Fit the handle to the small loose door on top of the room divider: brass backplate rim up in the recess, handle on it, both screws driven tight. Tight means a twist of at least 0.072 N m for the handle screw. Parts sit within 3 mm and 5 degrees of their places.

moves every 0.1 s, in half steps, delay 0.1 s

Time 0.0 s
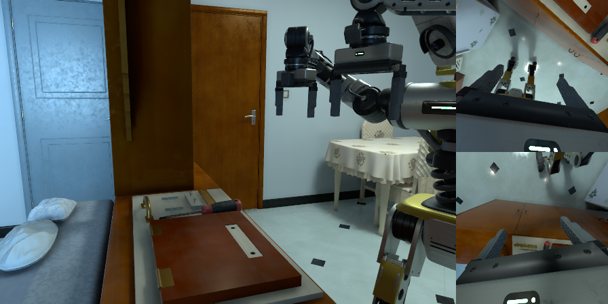C510 R553515480500600500559500419110e582472545 L568511401500600500441500581110e626469360

hold
B501500494
B505500480
B510500462
L498500501 B513499448
R499500502 B514499442
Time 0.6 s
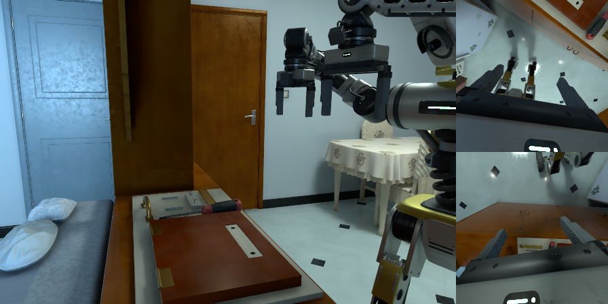C510 R553515486500600500552500415110e586472548 L562511406500600500447500585110e620469361

L499500502 B513499446
B511500457
B506500474
B505500491
R501500498 L502500499 B513500501
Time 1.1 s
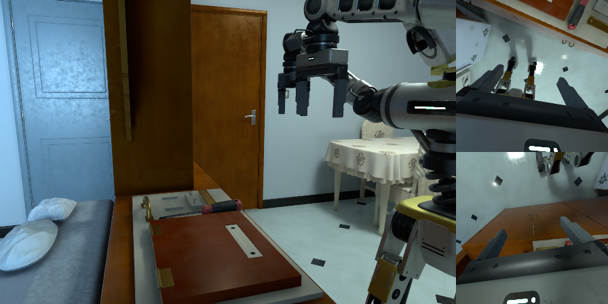C510 R556515500500600500538500408110e599472556 L551511419500600500461500592110e599469366

B528500502
B542500501
B552500500
L498500499 B557500500
B556500499
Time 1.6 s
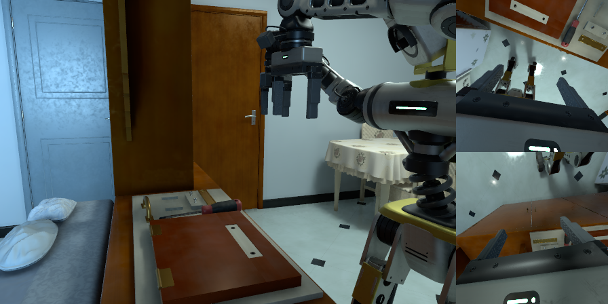C510 R537515491500600500539500408110e584472549 L534511411500600500461500592110e584469359

B550500499
B540500500
B526500500
B511500499
B503500489
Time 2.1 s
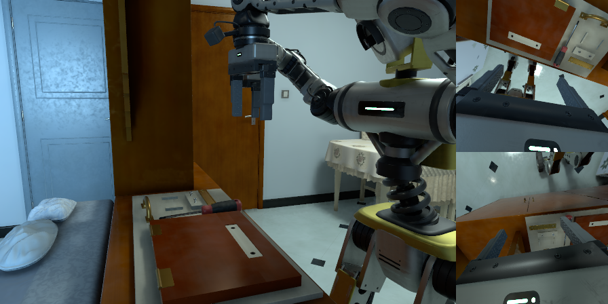C510 R517515483500600500538500408110e561472540 L513511402500600501461500592110e562469350

B504500474
R499500502 L499500502 B508500463
B509500464
B506500479
hold
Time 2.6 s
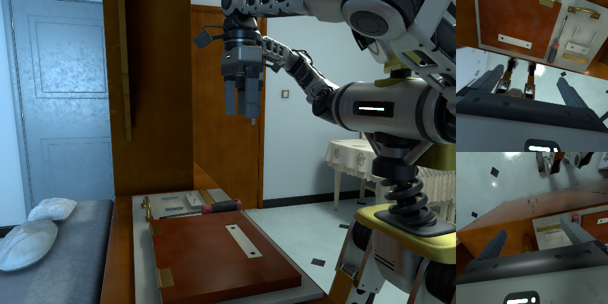C510 R520515491500600500529500404110e569472543 L508511411500600500470500596110e552469354

hold
L501500498
hold
hold
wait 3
R499504502496500499500
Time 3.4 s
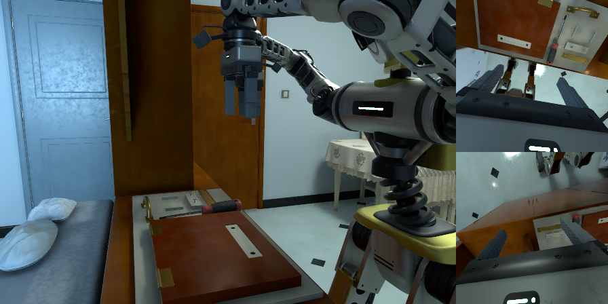C510 R520515491500600500529500404110e569472543 L508511411500600500470500596110e550469354

R497506503494502500500
R497510505490502499500
R495512503488500499500
R493516502486500498500
R492520500484500500500
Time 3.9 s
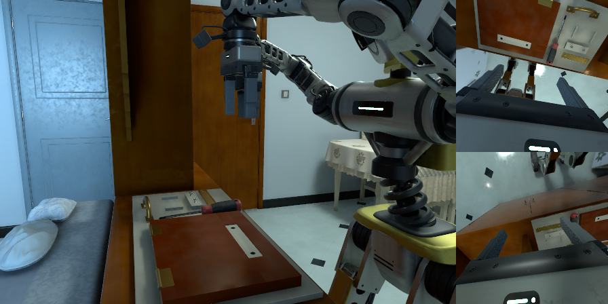C510 R520517492501600493528493404110e569478546 L508511411500600500470500596110e550469354

R491522495482498499500e493552517
R490524489480496497500e484558514
R488528482480492497500e475560510
R484528473482488499500e465562505
R485526463482484499500e457560499
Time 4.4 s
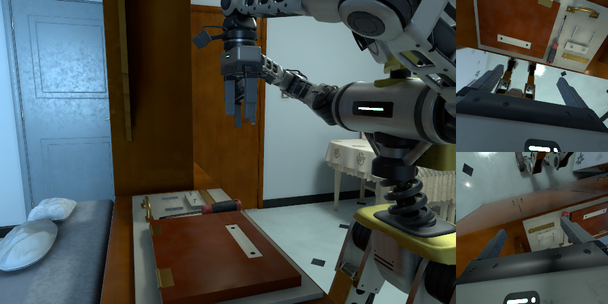C510 R517523490503597476531476408110e566492550 L508511411500600500471500596110e550469354

R485526455484482498500e450554495
R485524448486478498500
R485520440490476499500e435542479 Le500500500
R486516436493474502500e431534473
R489510433497470503500e428518466 Le500500500
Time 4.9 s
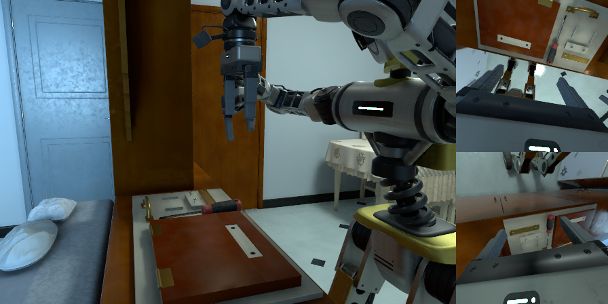C510 R513530477510593463546463419110e552506547 L508511411500600500470500596110e550469354

R493510432501470504500e429504462
R495506434506470508500e432494459
R495504441510472509500e438482454 Le500500500
R496502447512472509500e446472454
R496500453513474512500e452464454
